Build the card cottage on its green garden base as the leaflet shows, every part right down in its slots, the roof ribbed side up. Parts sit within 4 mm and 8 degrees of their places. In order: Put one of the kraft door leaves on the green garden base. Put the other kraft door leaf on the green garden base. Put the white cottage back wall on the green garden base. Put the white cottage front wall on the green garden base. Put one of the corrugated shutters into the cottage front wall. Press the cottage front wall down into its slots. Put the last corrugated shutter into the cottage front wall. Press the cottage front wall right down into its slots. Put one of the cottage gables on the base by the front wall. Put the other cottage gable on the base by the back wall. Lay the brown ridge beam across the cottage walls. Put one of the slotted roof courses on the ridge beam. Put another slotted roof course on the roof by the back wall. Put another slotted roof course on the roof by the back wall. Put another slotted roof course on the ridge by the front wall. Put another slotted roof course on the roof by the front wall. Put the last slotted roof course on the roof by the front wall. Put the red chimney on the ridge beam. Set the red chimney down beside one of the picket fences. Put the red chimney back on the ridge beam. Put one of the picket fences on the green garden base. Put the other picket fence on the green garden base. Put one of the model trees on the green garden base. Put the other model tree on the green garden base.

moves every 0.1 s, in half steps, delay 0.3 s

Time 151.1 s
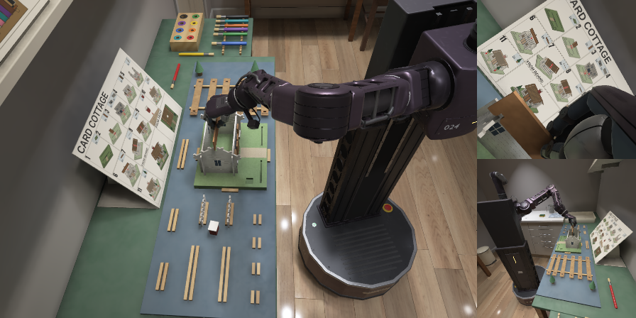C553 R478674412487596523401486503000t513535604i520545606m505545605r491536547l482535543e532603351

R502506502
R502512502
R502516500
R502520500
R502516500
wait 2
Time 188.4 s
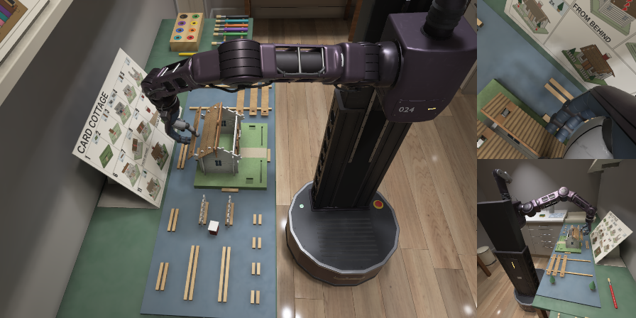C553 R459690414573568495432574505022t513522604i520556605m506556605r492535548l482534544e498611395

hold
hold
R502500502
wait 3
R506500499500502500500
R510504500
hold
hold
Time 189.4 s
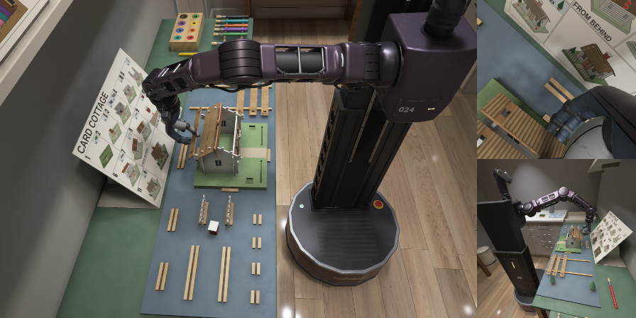C553 R459690414573568494432573505022t513522604i520556605m506556605r492535548l482534544e498611395

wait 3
R504500497
hold
hold
R502498500
hold
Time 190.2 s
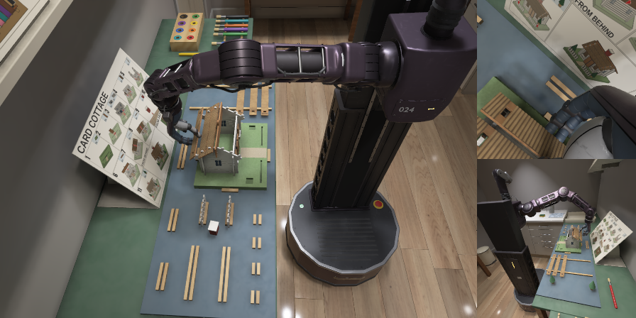C553 R460691414573568494432573506022t513522604i520556605m506556605r492535548l482534544e498611395

R504500499
R506502499
R506504499
R506506499
R506504501
hold
R504500499
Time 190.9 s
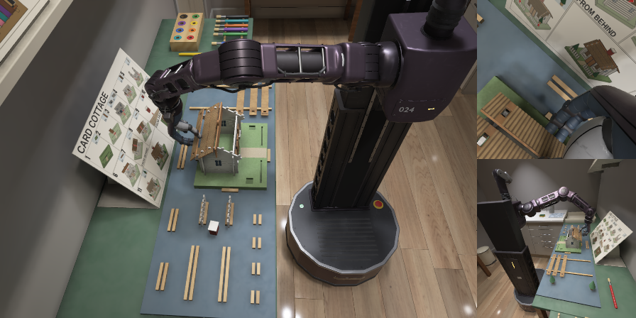C553 R461691414573568494432573506022t513522604i520556605m506556605r492535548l482534544e498611395

hold
R504500499
hold
hold
R506502499
hold
hold
R506502501
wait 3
R502496500
R498492500
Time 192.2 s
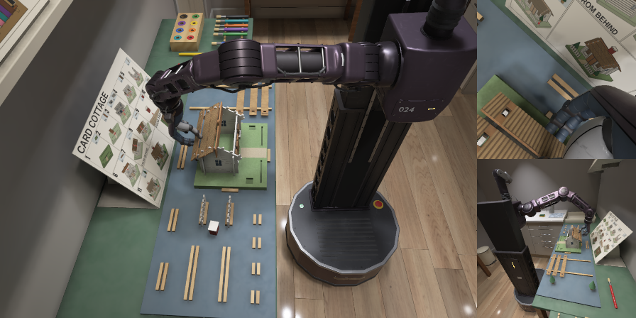C553 R461692414573568494433574506022t513522604i520556605m506556605r492535548l482534544e498611395

R498490500
hold
hold
hold
R500498498498498500500
hold
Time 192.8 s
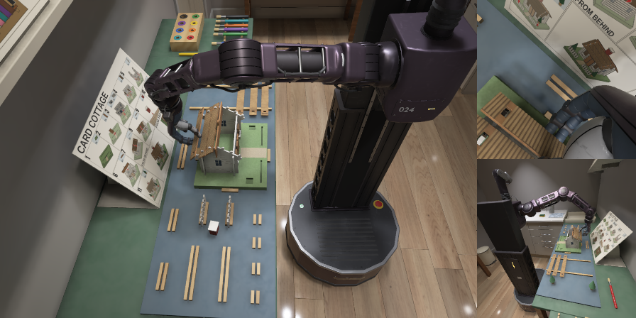C553 R460691414573568494432573506022t513522604i520556605m506556605r492535548l482534544e498611395

hold
R502498500
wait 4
R506502499
R508504499502500502500
R508506499
R508506499
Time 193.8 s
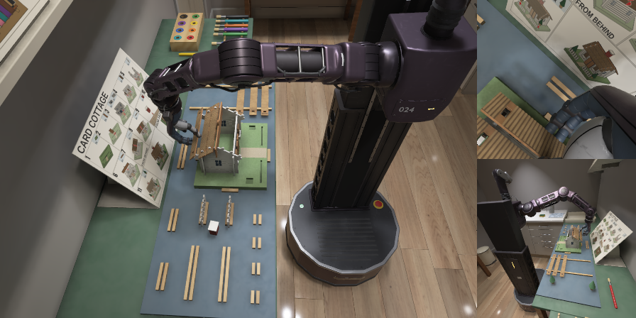C553 R460691414573568494432573505022t513522604i520556605m506556605r492535548l482534544e498611396

hold
hold
R500496500
R498492500
R498492500
hold
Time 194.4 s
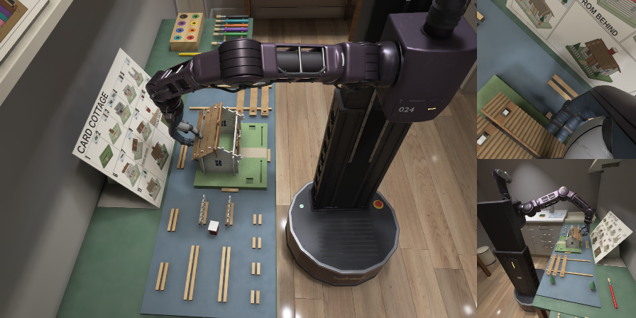C553 R461691414573568495432573505022t513522604i520556605m506556605r492535548l482534544e499611395

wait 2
R504500499
R504502499
R506504499
R506506499
hold
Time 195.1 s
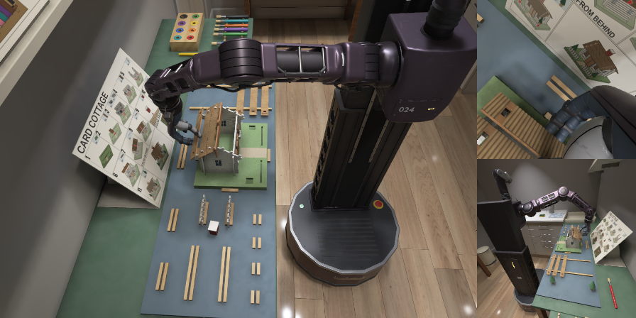C553 R461691414573568495432573505022t513522604i520556605m506556605r492535548l482534544e499611395

hold
R504500499
hold
hold
R504500499500500498500
R506502499t502512497i499493498m499495499r500501499l500501499
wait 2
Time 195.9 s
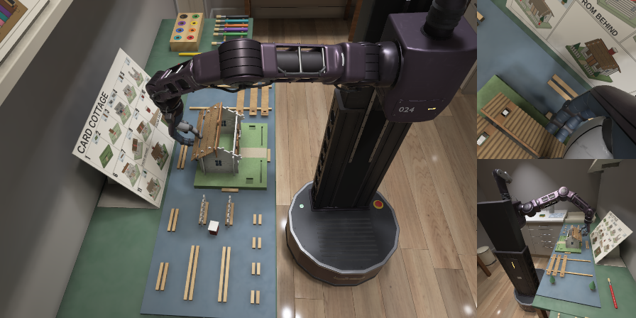C553 R461692414573568495432573505022t513522604i520556605m506556605r492535548l482534544e498611395

R506502499500502502500
hold
hold
R502496500
R498490500
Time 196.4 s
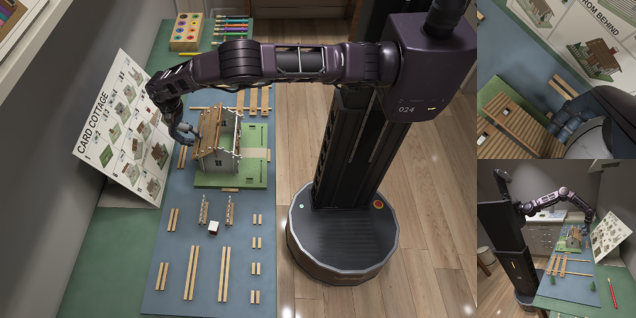C553 R461692414573568494432574506021t513522604i520555605m505556606r492536547l482535543e498611395

hold
R498494498
hold
R502498500
hold
R504498499502498502500
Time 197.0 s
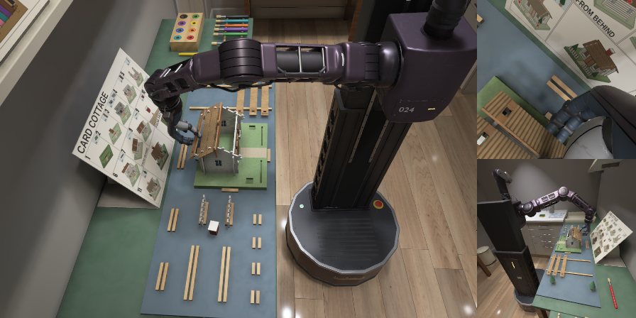C553 R460691414573568494432573506021t513522604i520555605m505556606r492536547l482535543e498611395

R504500497506496501500
R504502497506496501500
hold
R502500500
hold
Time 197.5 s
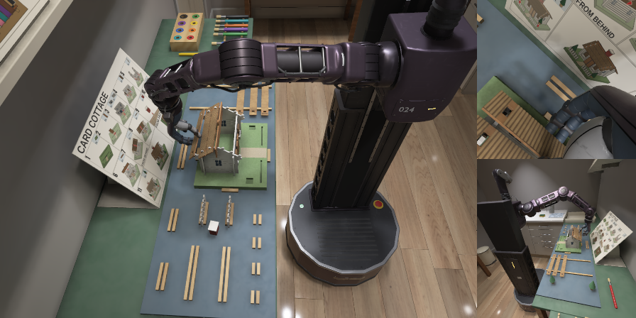C553 R460691414573568497432573506021t513522604i520555605m505556606r492536547l482535543e499611394

hold
R502496500500496500500
R500496500498494500500
hold
hold
hold
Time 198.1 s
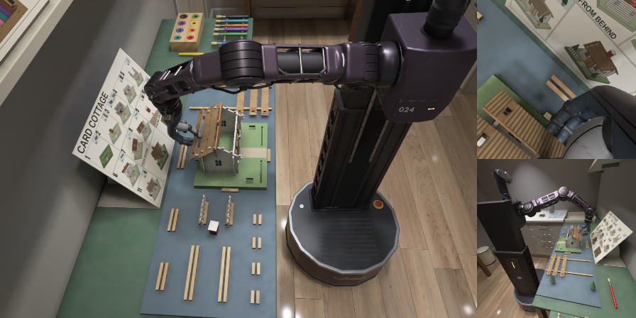C553 R460691414573568499432573505021t513522604i520555605m505556606r492536547l482535543e499611394

R506500499t501511497
R508504501498500500500
R508506499
R506506501
hold
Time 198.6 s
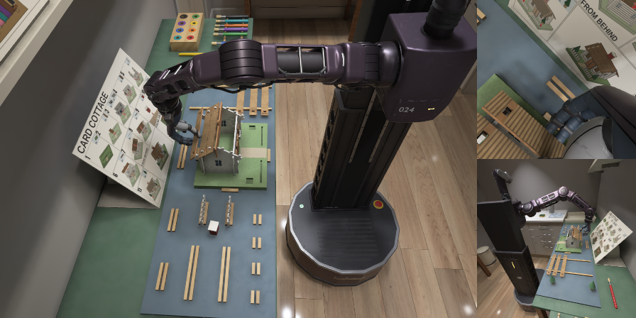C553 R460691414573569499432573504022t513521604i520555605m505556606r492536547l482535543e499611394

R504500499
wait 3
R502498500t500506499i500497499m500498499
R502496500t501500500i500499500m500499500
Rt500498500i500502500m500502500
Rt500497500i500503500m500504500
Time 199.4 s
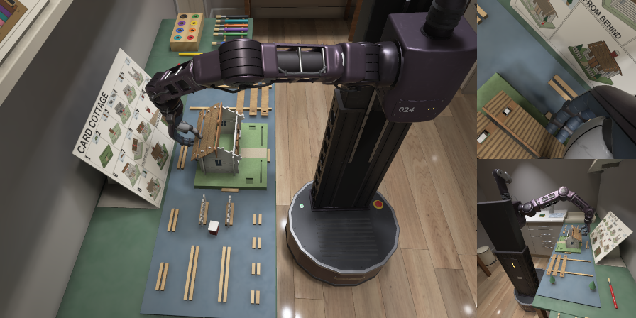C553 R461692414573568498432573503022t513521604i520555605m505556606r492536547l482535543e499611395

Ri500503500m500503500
Rt500499500i500503500m500503500r500500501l500500501
Rr500498502
Rt500501500r500499505l500498504
Ri499500500m500500499r500499504l500499503
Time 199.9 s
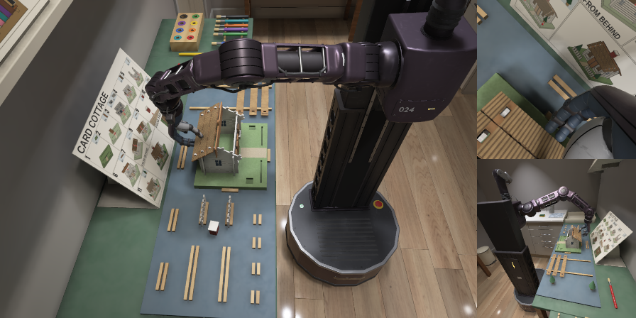C553 R461691414573569498432573503029t513518604i521559605m505560606r492536547l482535543e499610394

R500494500l501499505
R494486501r500500502
R492468499l500499502
R492444499r500500502l500500501
R496426499l500500501
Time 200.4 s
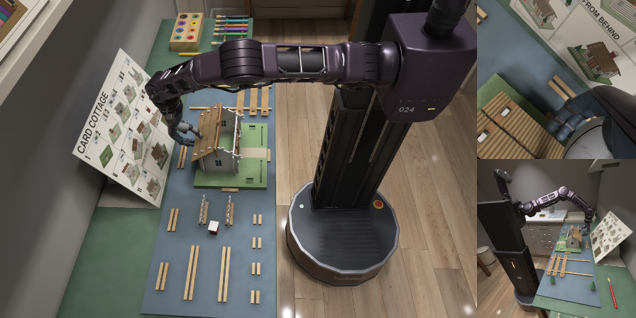C553 R460690414573569498432573503029t513519604i520560605m505560605r492534552l482533549e499610395

R500418500r500500502
R504428499
R504448499
R502472500
R502488500
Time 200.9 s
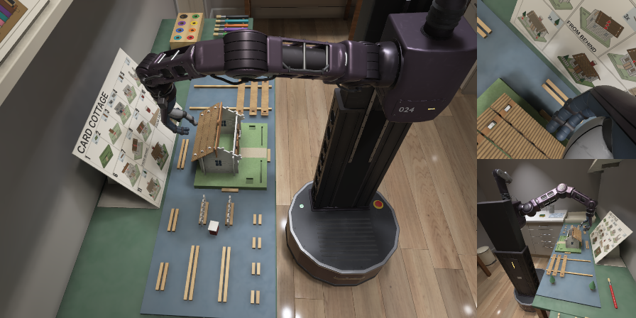C553 R459676414573569498431573503029t513519604i520560605m505560605r492534555l482533550e501605394

hold
hold
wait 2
B500501498
B502503492
B504507484
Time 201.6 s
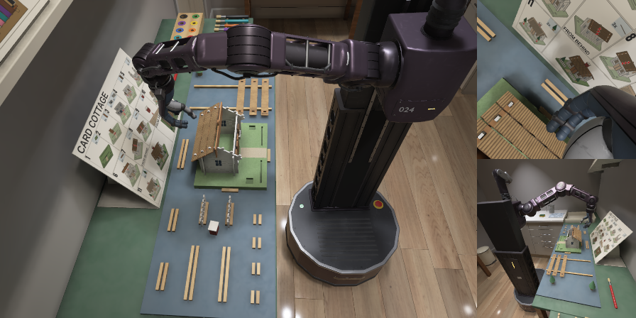C553 R459671414573569498432573503029t513519604i520560605m505560605r492534555l482533550e502602394

B506510475
B507514466
B509517457
B511520450
B513523442
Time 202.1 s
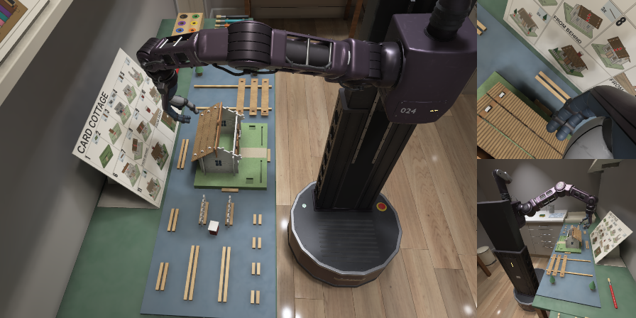C553 R462671422573569493432573508029t513519604i520560605m505560605r492534555l482533550e504602399

B514526436
B516528429
R504498499 B517529425
B519531420
B520533417
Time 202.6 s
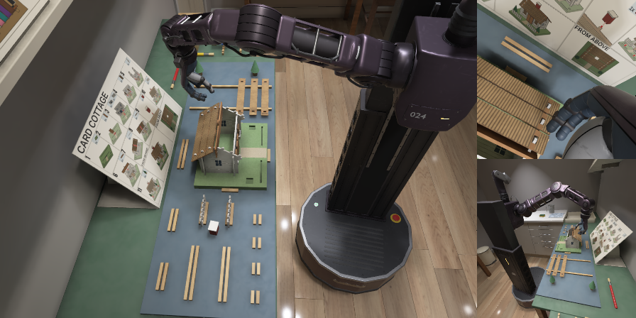C553 R474671446570569478435573522029t513519604i520560605m505560605r492534555l482533550e510602414

B520534416
B520534414
B521534412
B521534412
B520533414
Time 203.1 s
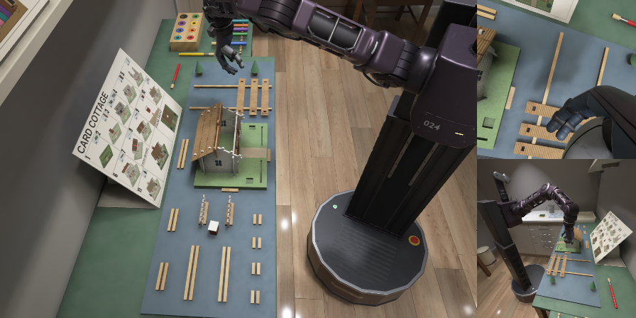C553 R499671474560569459444573540029t513519604i520560605m505560605r492534555l482533550e524602433

B520533416
B519532420
B517530424
B516528428
B515526434
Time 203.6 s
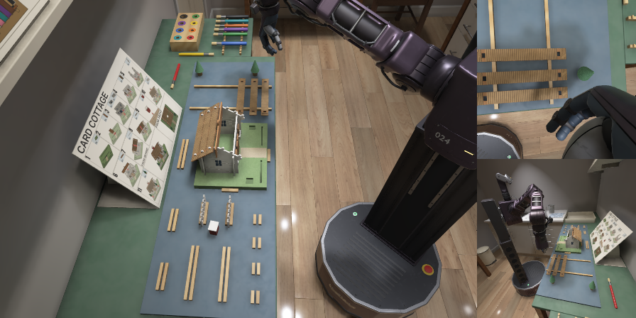C553 R529671493547568444457573554029t513519604i520560605m505560605r492534555l482533550e540602446

B514523441
B512521447
B510518455
B508515464
B506511472
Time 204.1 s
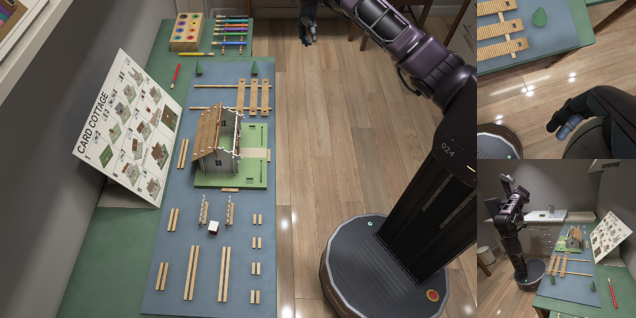C553 R557671502532569435471573562029t513519604i520560605m505560605r492534555l482533550e558602453

B504508481
B502504490
hold
hold
hold
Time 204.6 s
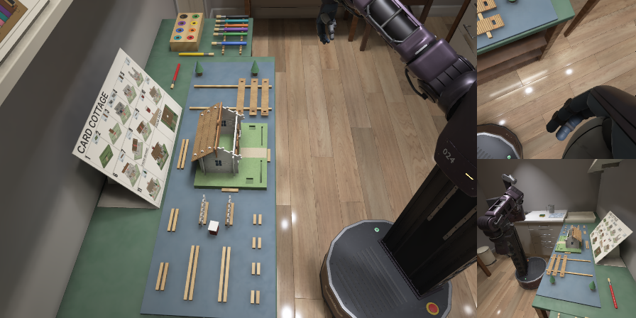C553 R571671503525569431478573565029t513519604i520560605m505560605r492534555l482533550e568602456

hold
R499498496
R493494493502496502500
R482494491503492506500
R461502484508484511500
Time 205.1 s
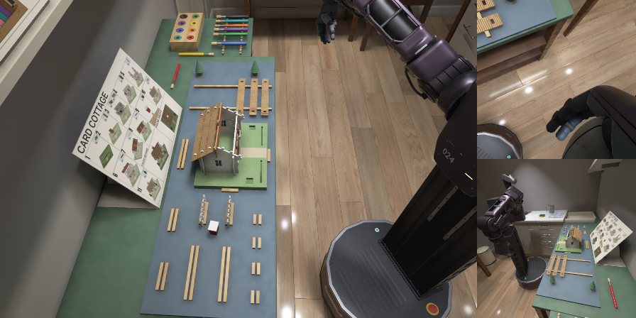C553 R571671503525569432478573565029t513519604i520560605m505560605r492534555l482533550e568602455

R441516477511476514500
R429524474513472518500
R425528474515470520500
R427528474515470520500
R426528472515468520500
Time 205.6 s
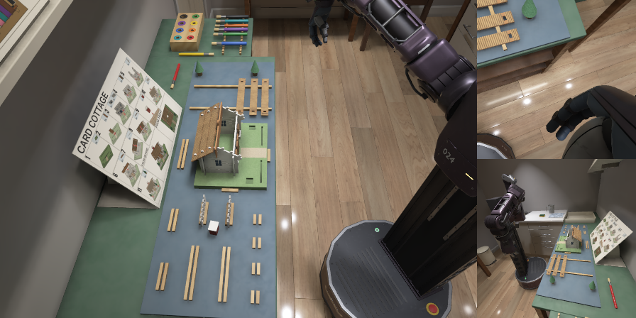C553 R561673500528575440462566565029t513519604i520560605m505560605r492534555l482533550e565599451

R426528472514470520500
R424530472514470520500
R427528474515470520500
R427528474515470520500e491506495
R426528472516468522500e494508499
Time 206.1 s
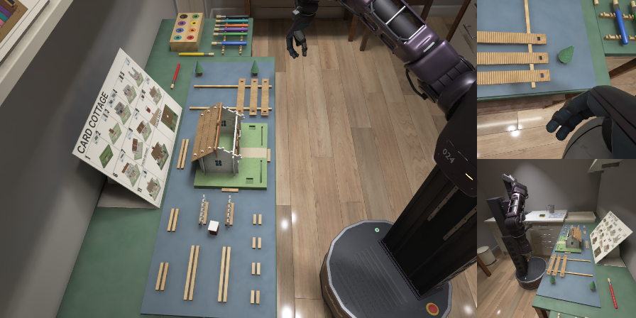C553 R544680495528585455439552560029t513519604i520560605m505560605r492534555l482533550e563597447

R429530474514470522500
R429528474514470520500
R429528474514470520500
R429530474515468520500
R429530474516470522500
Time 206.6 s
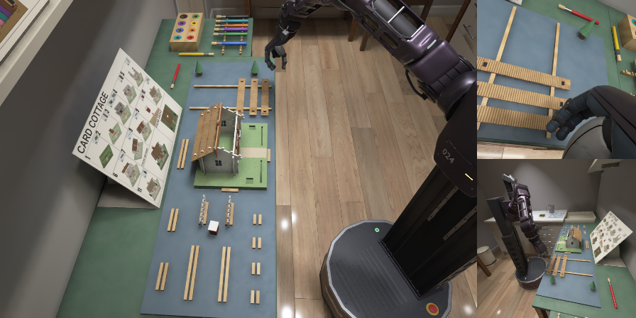C553 R526688489523594473418533546029t513519604i520560605m505560605r492534555l482533550e561598446

R431530475516470522500
R431534473514470520500
R433538475514470520500
R437544476511472518500
R450546482511478514500
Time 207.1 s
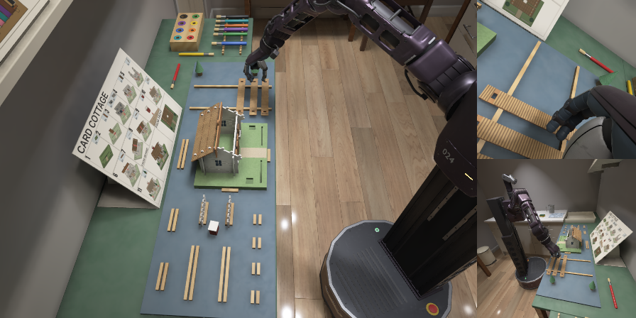C553 R508696484512599490404514525029t513519604i520560605m505560605r492534555l482533550e561604450

R465548488508484511500
R480542491505492507500
R491534495501496506500
R500518498
hold
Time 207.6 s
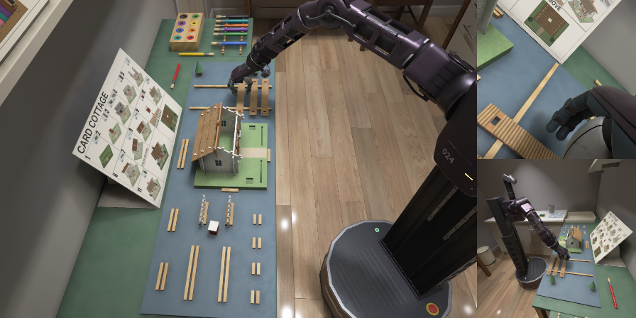C553 R494708480501600500400501507029t513519604i520560605m505560605r492534555l482533550e560619455

hold
R502498498
hold
hold
R502508498
R502516498500500498500
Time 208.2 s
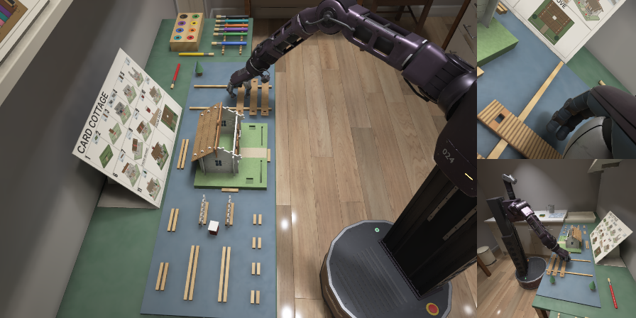C553 R494710480500600500400500506029t513519604i520560605m505560605r492534555l482533550e560622456

R504520499
R502518500
R502512500
hold
hold
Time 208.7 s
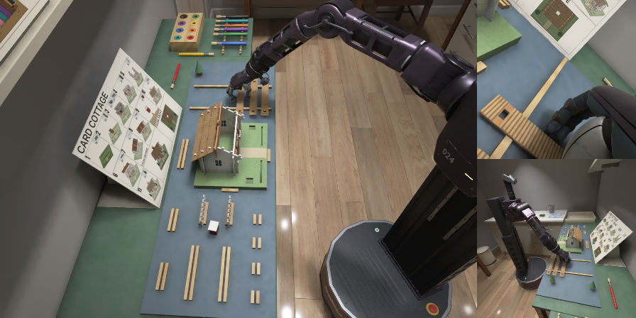C553 R494714480501600499400501506029t513519604i520560605m505560605r492534555l482533550e559625456

Rt500505500i500495500m501496500
hold
Ri500495500m500496500
Rt499500500i500499500m499500500
Rt500505499i500497499m500499500r500500499
Rt501510498i499495499m500497499r500500497l500500498
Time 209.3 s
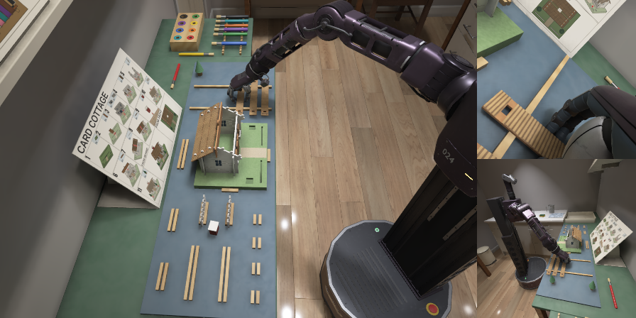C553 R494715480501600500400501506024t513521605i520557606m506558605r492534555l482533550e559626456

R502496498t501512497i499494498m500495498
R502488498i499493498m500494498r500500498l501500498
R501476496r500500498l501500498
R503470495r500500498
R504470497r499500498l500500498
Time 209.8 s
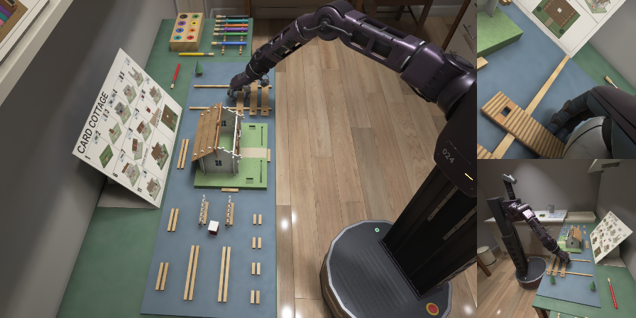C553 R494715480500600499400501506022t513522604i520556605m505557605r492534553l482533548e559625456

hold
R502492498r500500498l500500498
hold
R502498498
Rr500501498l500501499
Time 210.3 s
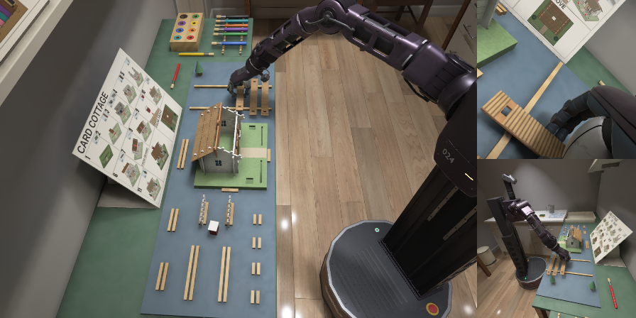C553 R494709480500600499400500506022t513522604i520556605m506557605r492534550l482533546e560621455

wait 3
R504498499t502511497r499501499l500501499
hold
hold
R502498498
hold
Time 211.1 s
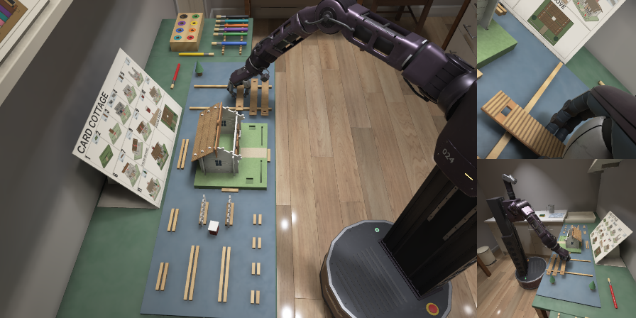C553 R494709480500600500400501506022t513522604i520556605m506557605r491535547l482535543e560621455

R502490498
R502478498
R503454493500500502500
R502428486501500504500
R501406471502500510500
